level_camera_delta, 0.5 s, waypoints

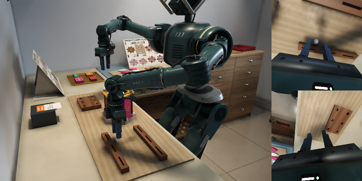R -183 303 1247, 1 100 0, -58 1 -81, 34. L -84 462 773, -1 100 -1, 41 0 -91, 37. Base. Camera 1294, 0 34 94, 100 1 0

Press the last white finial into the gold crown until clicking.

L501526501500500500491
